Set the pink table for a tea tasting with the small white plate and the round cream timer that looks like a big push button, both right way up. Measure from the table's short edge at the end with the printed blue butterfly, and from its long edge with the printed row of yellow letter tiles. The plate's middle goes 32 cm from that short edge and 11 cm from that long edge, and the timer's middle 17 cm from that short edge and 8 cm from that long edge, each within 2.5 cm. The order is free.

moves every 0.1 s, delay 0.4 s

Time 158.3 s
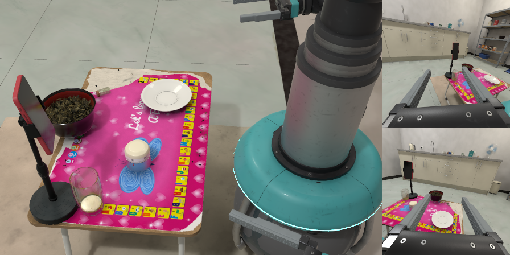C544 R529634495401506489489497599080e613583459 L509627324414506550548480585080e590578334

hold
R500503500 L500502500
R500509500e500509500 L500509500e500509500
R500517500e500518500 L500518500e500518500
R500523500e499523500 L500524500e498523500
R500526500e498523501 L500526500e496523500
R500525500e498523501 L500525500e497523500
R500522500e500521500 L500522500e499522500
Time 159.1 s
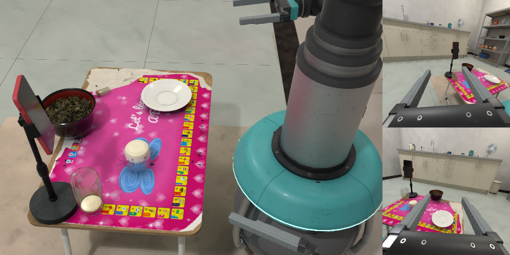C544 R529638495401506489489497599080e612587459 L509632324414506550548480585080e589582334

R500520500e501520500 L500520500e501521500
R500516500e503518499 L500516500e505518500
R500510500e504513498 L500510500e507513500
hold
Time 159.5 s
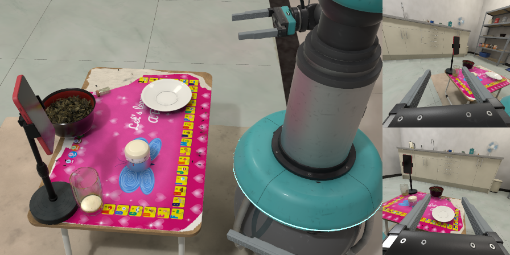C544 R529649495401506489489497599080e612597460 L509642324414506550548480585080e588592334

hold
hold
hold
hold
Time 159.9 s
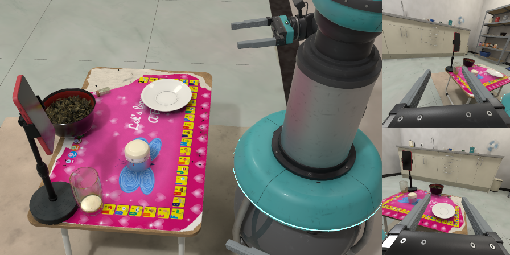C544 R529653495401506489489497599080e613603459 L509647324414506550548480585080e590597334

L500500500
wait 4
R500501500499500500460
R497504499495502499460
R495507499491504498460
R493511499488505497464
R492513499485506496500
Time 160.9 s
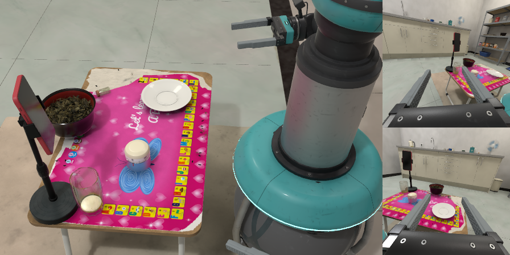C544 R529653495401506489489497599080e613603459 L509647324414506550548480585080e590597334

R490514498483507496500
R490515498483508496500
R491515499483508496500
R491515498483507496500
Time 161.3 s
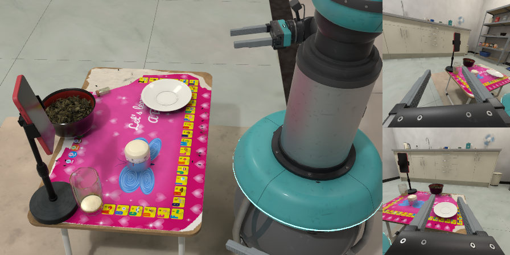C544 R526657494401508493494512599048e611604458 L509647324414506550548480585080e590597334

R491515498483507496500
R491515498483507495500
R491515498483507495500
R491515498483507496500
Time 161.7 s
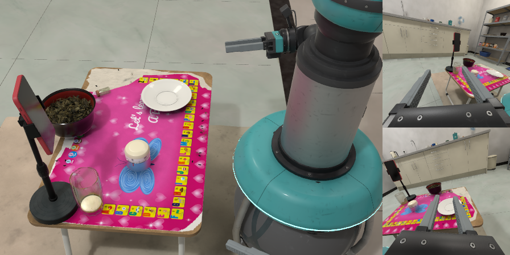C544 R522663494401513502506537593034e609605456 L509647324414506550548480585080e590597334

R491515498483507496500
R491515498483507496500
R491515498483507496500
R491516497483507495500
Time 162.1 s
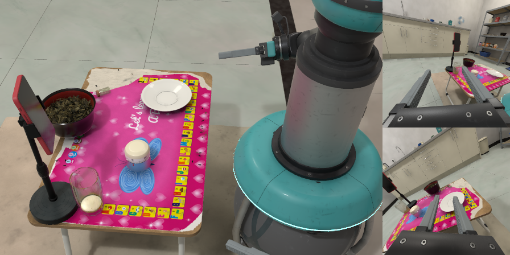C544 R518669493402521507518559579034e606606455 L509647324414506550548480585080e590597334

R491516497483507495500
R491515497483507496500
R491515497483507496500
R492515497483507496500
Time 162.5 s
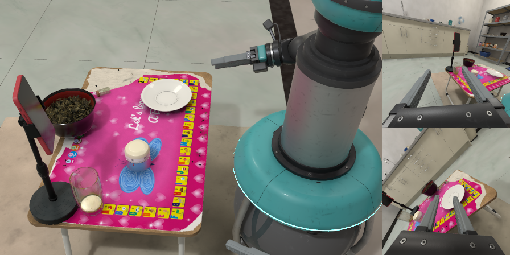C544 R514676492405529511529575559034e604608456 L509647324414506550548480585080e590597334

R491516497483508496500
R491515497483507495500
R492514497484507495500
R493513497485506496500
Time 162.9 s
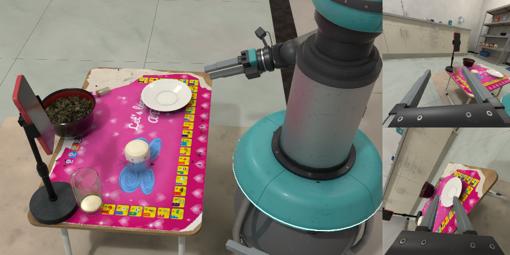C544 R510683490408538512539585534034e602609459 L509647324414506550548480585080e590597334

R493512497487505497500
R495510499490504498500
R497505499494503498500
R499502499498501499500
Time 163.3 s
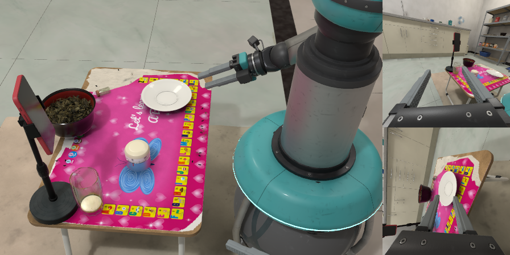C544 R506689489412546511547588508034e599611464 L509647324414506550548480585080e590597334

hold
hold
R495504500
R490510500
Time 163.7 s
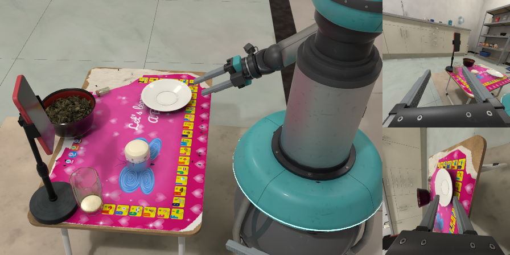C544 R504692488414550510550587494034e598611466 L509647324414506550548480585080e590597334

R487513500
R486512500
R486508500
R488504501
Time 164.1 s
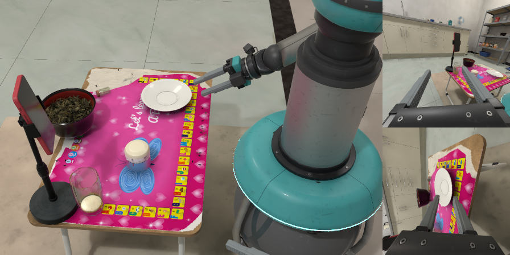C544 R503694488414550510550587495034e594612466 L509647324414506550548480585080e590597334

R491502501
R492501501
hold
hold
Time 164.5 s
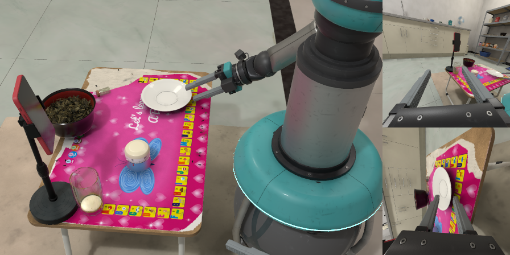C544 R497698488414550510550587495034e587615466 L509647324414506550548480585080e590597334

hold
R500500500500500500466
hold
hold
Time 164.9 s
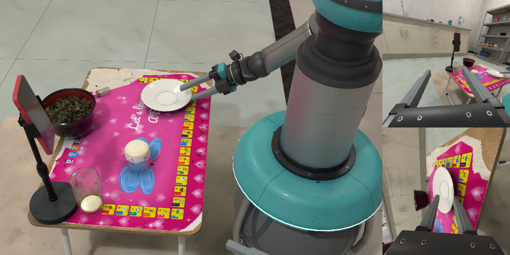C544 R495698489414550510550587495034e585615466 L509647324414506550548480585080e590597334

hold
hold
hold
R500495500
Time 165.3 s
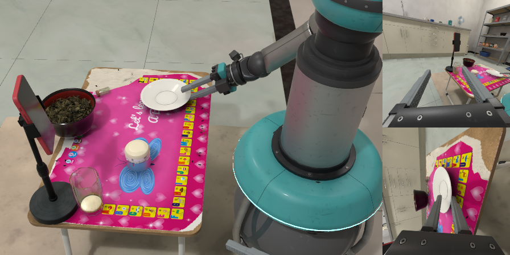C544 R495698489414550510550587495014e585615466 L509647324414506550548480585080e590597334

R500487500500498500500
R501481492500495500500
R502478479500491501500
R504482465500488501500
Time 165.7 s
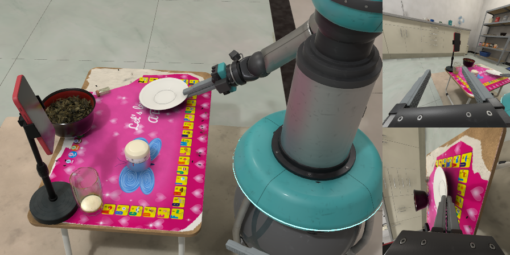C544 R495697489414550510550587495001e586615466 L509647324414506550548480585080e590597334

R506491456500486501500
R506500452500486501500
R505508457500487501500
R503514468499489500500
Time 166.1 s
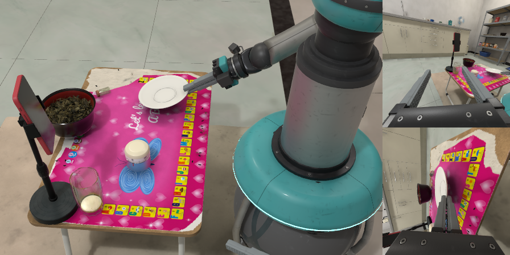C544 R496690480414550499550586501001e595612472 L509647324414506550548480585080e590597334

R502518484499493500500
R501516494500496501500
R501511498500498501500
R500505500
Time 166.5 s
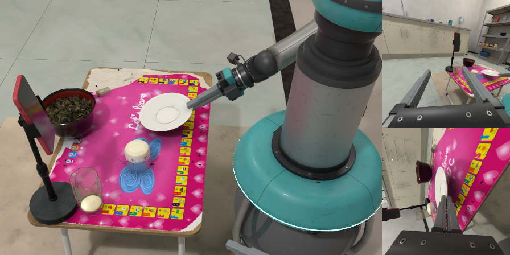C544 R498693462415550483549586510001e594612471 L509647324414506550548480585080e590597334

hold
hold
R500501500500500500533
hold
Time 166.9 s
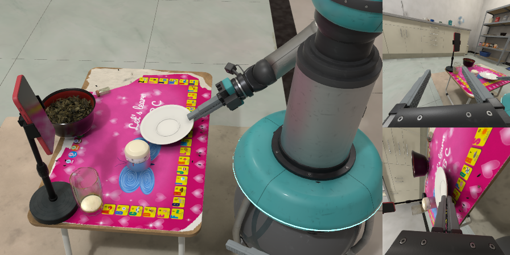C544 R498698461416550479548587512001e589614469 L509647324414506550548480585080e590597334

hold
hold
hold
hold
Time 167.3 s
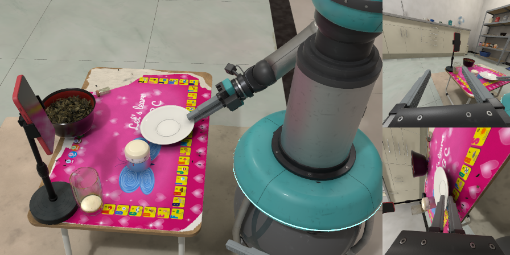C544 R498698461416550479548587512016e589614469 L509647324414506550548480585080e590597334

R501500500
R507499502
R514497504
R520489505
R521481505
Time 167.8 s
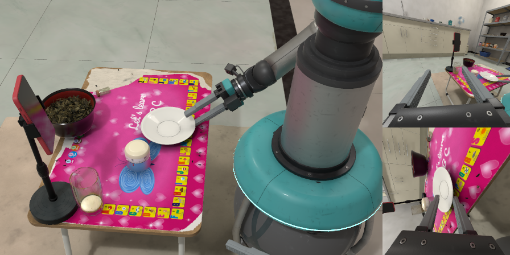C544 R498698461416550479548587512034e589614469 L509647324414506550548480585080e590597334

R516476504
R509475503500500500500
R504484501
hold
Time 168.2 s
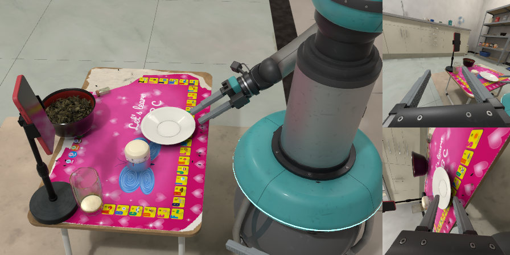C544 R505695462416550479549587512034e598611471 L509647324414506550548480585080e590597334

R500499500
hold
R500500500
R499500499501499500540
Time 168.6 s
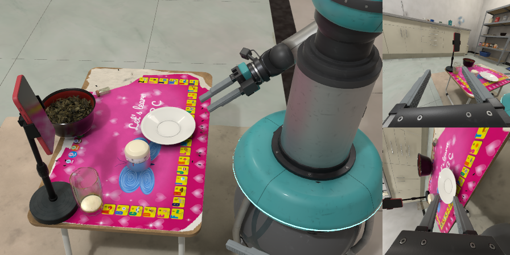C544 R508687463416550479549586512034e605607475 L509647324414506550548480585080e590597334

R496500496504497500540
R491500492507494499540
R487500488510490498533
R485500486512488498500
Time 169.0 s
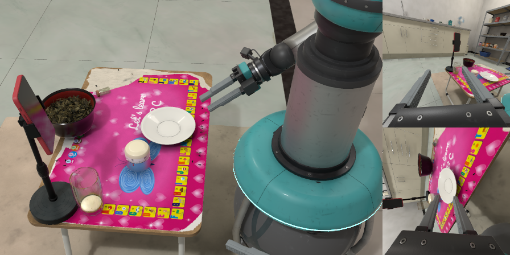C544 R508687463416550479549586512038e605607475 L509647324414506550548480585080e590597334

R484500485514487498500
R483500485514487498500
R484500485514487497500
R485500485514487497500
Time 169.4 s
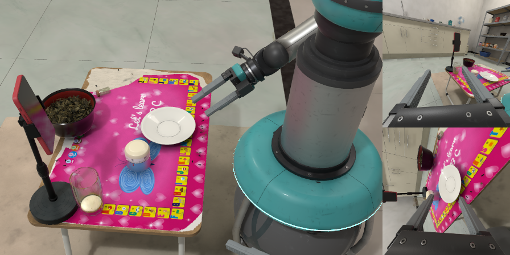C544 R503687459420555476547583530074e601608482 L509647324414506550548480585080e590597334

R485501487514487497500
R485501486514487497500
R485501486514487497500
R485500485514487497500
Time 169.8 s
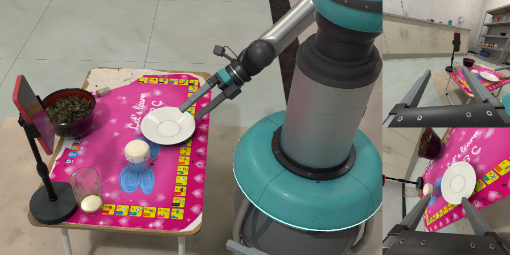C544 R496687452427563474542572556080e585608497 L509647324414506550548480585080e590597334

R484500485514486497500
R484500486514486497500
R484500486514487497500
R484500485514487498500
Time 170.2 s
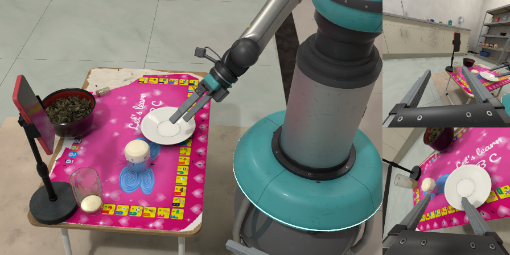C544 R490687446434571475532556576080e567606502 L509647324414506550548480585080e590597334

R483500485514487498500
R484500486514487497500
R483499486514487497500
R484499487514487497500
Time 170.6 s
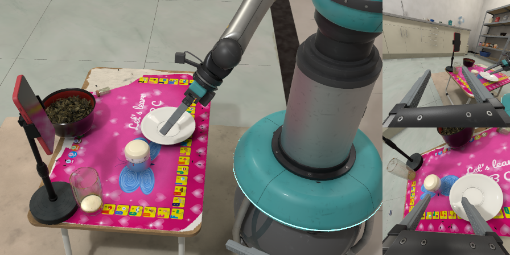C544 R483687440441578479516537591080e552605500 L509647324414506550548480585080e590597334

R484499487513487497500
R485499488512488498500
R488499490510491498500
R490499492508493498500
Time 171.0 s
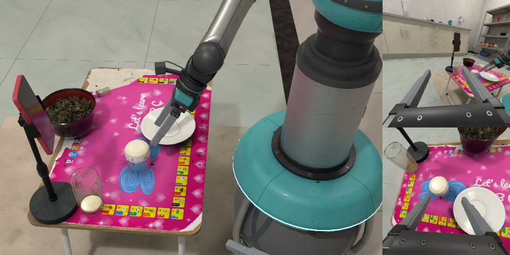C544 R476687434448584485499517599080e538603492 L509647324414506550548480585080e590597334

R494500495505496499500
hold
hold
hold
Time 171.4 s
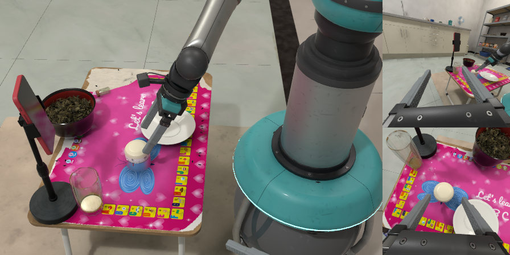C544 R470686429452587491484502599080e529600485 L509647324414506550548480585080e590597334

R499506498
R498514496
R495521495
R491524496500499500500
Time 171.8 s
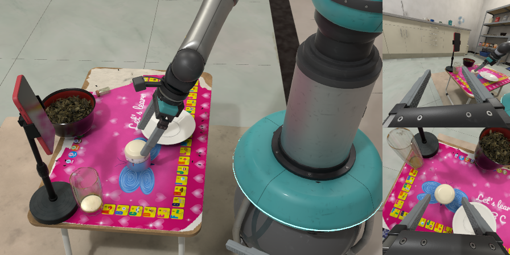C544 R470687429452588492483500599080e529600484 L509647324414506550548480585080e590597334

R489523497
R489521498
R492515498
R495509499
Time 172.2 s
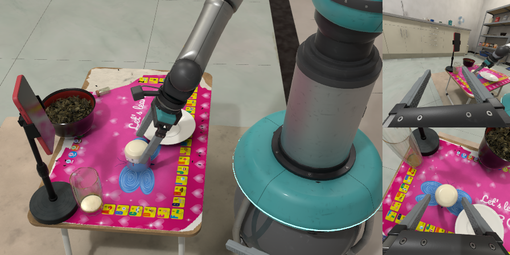C544 R467695427453588492483500599080e528602476 L509647324414506550548480585080e590597334

R498504500
hold
R500500500
hold
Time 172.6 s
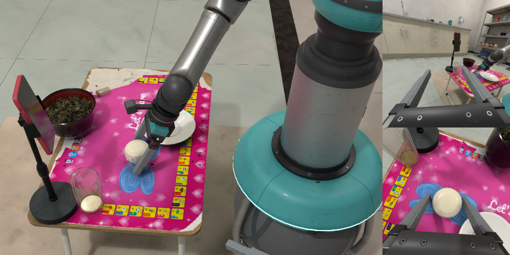C544 R464701426453588492483500598080e528603465 L509647324414506550548480585080e590597334

R500500500500500500470
hold
hold
hold
hold
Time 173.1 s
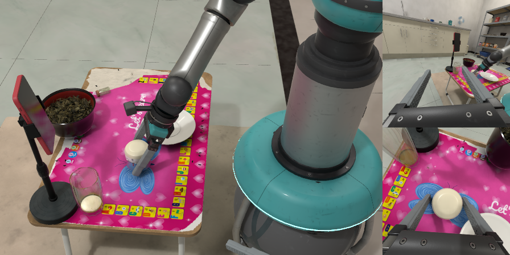C544 R464702426453588492483500598076e528603465 L509647324414506550548480585080e590597334

hold
R500498500
R501490500
R504480498
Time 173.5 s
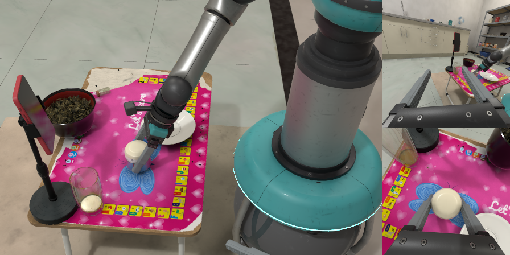C544 R464702426453588492483500598061e528603465 L509647324414506550548480585080e590597334

R518478492
R533482487
R543492483
R544502482
R533515487
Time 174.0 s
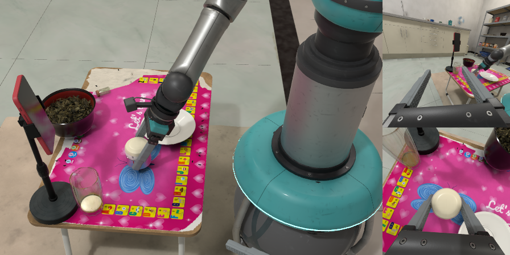C544 R465696426452588492483500598061e528602473 L509647324414506550548480585080e590597334

R518521492
R507519497
R503511499
R500505501
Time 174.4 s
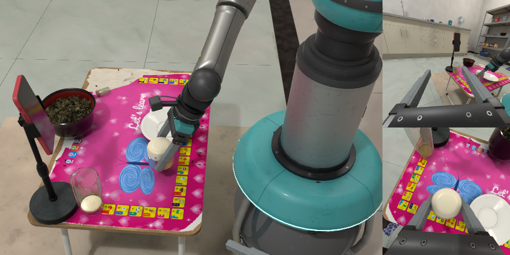C544 R483695419453588492483500598061e536607475 L509647324414506550548480585080e590597334

R500501500
hold
hold
R499500500500500500519
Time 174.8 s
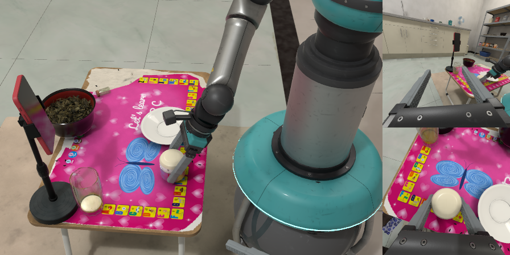C544 R486702418453588492483500598061e537608472 L509647324414506550548480585080e590597334

hold
hold
hold
hold
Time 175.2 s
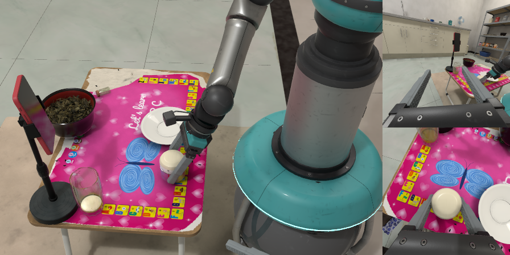C544 R486702418453588492483500598061e537608471 L509647324414506550548480585080e590597334

hold
R501499500
R505491501
R511481502
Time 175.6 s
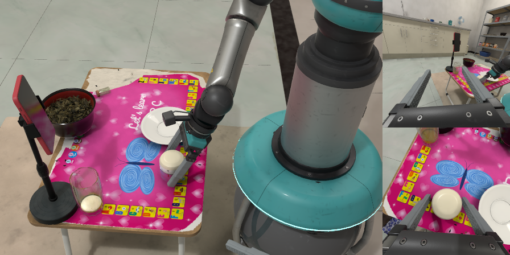C544 R485702418453588492483500598080e537608471 L509647324414506550548480585080e590597334

R516470503
R520462503
R523458504
R523458504
R519464503
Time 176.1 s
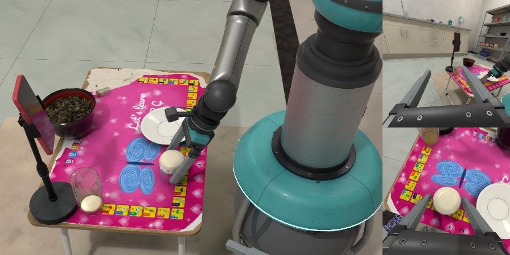C544 R489696418453588492483500598080e538607479 L509647324414506550548480585080e590597334

R513474503
R507486502
hold
hold
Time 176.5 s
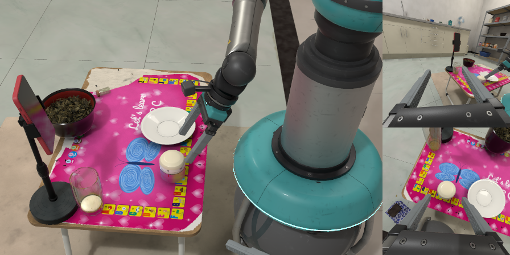C544 R498678420453588491482500598080e540605489 L509647324414506550548480585080e590597334

hold
hold
hold
hold
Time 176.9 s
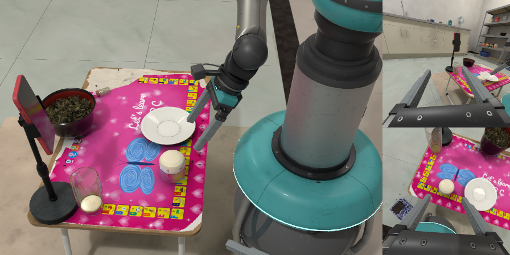C544 R501673421453588491482500598080e540605491 L509647324414506550548480585080e590597334

hold
hold
hold
hold
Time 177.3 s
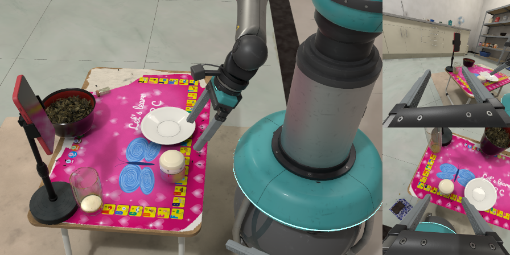C544 R501673421453588492483500598080e540605491 L509647324414506550548480585080e590597334

hold
hold
hold
hold
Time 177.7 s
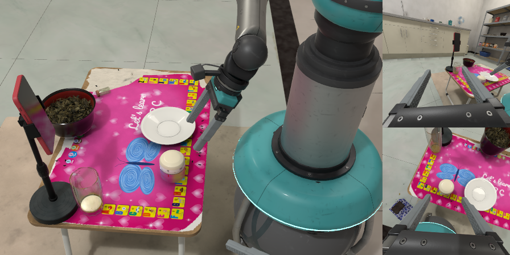C544 R501673421453588492483500598080e540605491 L509647324414506550548480585080e590597334

done
